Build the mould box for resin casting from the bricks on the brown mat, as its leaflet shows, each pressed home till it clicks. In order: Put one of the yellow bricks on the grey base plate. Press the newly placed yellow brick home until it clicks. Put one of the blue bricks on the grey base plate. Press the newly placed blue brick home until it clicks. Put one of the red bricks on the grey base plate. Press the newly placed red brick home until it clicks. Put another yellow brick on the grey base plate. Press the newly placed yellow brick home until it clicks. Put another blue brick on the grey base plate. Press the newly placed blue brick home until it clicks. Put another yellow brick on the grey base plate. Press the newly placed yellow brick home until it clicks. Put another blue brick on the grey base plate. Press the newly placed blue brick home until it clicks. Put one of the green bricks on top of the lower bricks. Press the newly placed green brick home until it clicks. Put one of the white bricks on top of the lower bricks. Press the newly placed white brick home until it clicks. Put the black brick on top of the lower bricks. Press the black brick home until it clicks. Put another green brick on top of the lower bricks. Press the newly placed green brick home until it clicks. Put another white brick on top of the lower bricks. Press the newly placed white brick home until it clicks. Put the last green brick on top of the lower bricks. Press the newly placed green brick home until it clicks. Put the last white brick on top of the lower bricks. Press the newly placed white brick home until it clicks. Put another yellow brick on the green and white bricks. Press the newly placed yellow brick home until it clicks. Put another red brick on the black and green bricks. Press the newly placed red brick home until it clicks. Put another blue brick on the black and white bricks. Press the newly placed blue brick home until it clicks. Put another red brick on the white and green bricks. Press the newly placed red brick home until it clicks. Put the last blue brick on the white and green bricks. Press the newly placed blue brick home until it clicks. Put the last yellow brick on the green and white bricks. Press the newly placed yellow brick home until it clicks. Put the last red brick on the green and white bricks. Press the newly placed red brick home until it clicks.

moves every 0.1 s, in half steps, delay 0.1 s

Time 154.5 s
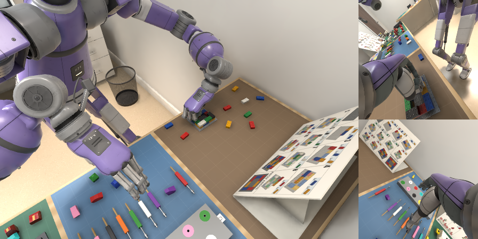C548 R464608308500600500586500449096t515488623i521606624m504606625r487607622e383587282 L507660395500600500578500562000t518460603i519444604m507456567r490460559e498602472

Lt500503503i499498503m500499498
L500504502t500504502r500498500
Lm500500502r500499502
Li499497503m500501504r500500503
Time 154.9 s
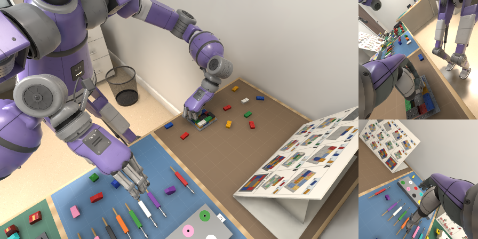C548 R464608308500600500586500449096t515488623i521606624m504606625r487607622e383587282 L507660395500600500578500562000t518462604i519444605m507455565r490458558e498602472

L503502503t499503502m500501504r500501504
L505498505m500500504
L505510505500498500500r500501503
L501526504t500501501m499500503
